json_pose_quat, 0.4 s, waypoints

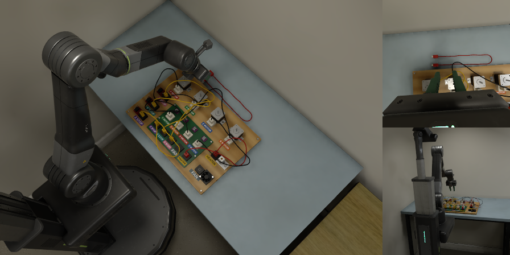R 638 2 151, 38 -1 -92, 0 -100 1, 30. Base. Camera 230 -498 1237, 20 32 -93, 74 -67 -7
{"arm": {"position": [0.638, 0.002, 0.151], "rotation": [0.007, 0.981, 0.003, 0.195], "gripper": 0.030}, "base": [0.000, 0.000, 0.000]}

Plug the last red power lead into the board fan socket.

{"arm": {"position": [0.676, 0.048, 0.080], "rotation": [0.000, 0.999, -0.018, 0.036]}}
